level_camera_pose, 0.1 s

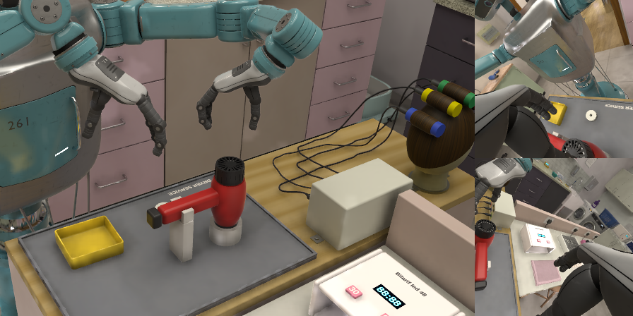R -143 499 821, 0 100 0, 98 0 -22, 96, tips 15 -12 123, 21 106 124, 4 106 125. L 28 580 1039, 0 100 0, 100 0 -2, 72, tips 15 -4 125, 21 -90 126, 4 -90 125. Base. Camera 855, 4 54 84, 100 -7 0
R464625455500600500598500478096t500500500i500500500m500500500 L507645510500600500600500498072t500500500i500500500m500500500 B500500500

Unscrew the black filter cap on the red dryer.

L507649506501600501594500466072
